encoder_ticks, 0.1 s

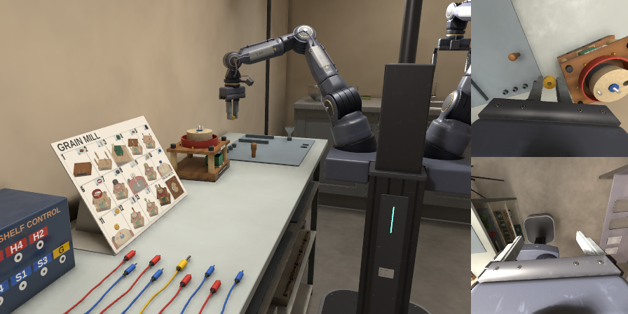R joints -7 9 16 84 -21 95 23, 403 -189 399, 0 0 -100, 0 -100 0, 110. L joints 32 32 -91 89 43 75 124, 45 640 210, 0 0 -100, -93 37 0, 26. Torso joints 590. Base. Camera -1453 73 474, 90 33 -27, 35 -94 0
1965,2155,2225,3002,1810,3128,2305,110,2417,2414,1014,3060,2539,2896,3459,26,590,0,0,2048

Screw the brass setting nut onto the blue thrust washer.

1965,2155,2225,3002,1810,3128,2305,110,2508,2419,1027,2989,2555,2956,3536,14,590,0,0,2048
